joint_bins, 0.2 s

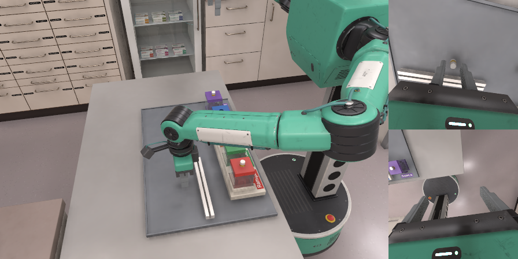R joints 123 61 -93 124 -62 102 -114, 416 -268 317, 0 0 -100, 0 -100 0, 110. L joints 94 48 -107 86 -86 76 -145, 656 341 44, 0 0 -100, -2 -100 0, 31. Torso joints 666. Base. Camera 709 896 716, -12 -74 -66, -98 19 -3

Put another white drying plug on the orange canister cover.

128 128 128 128 128 128 128 255 125 128 128 127 127 125 128 71 128 128 128 128
